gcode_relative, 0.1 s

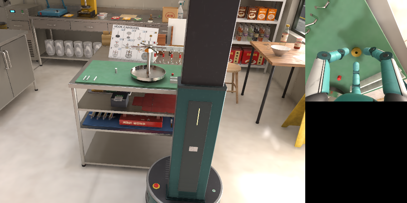R 569 -22 853, 0 0 -100, -94 -34 0, 42, tips 0 -30 153, 25 15 153, -25 15 152. Base. Camera -1245 185 1558, 87 4 -49, 7 -100 4

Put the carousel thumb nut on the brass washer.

G91 G1 X0.0 Y0.0 Z-6.0 A0.0 B0.0 C0.0 S39.0
M100 (thumb) 0.0 3.1 -0.5
M100 (index) -2.4 -1.1 -0.1
M100 (middle) 2.0 -0.8 -0.5
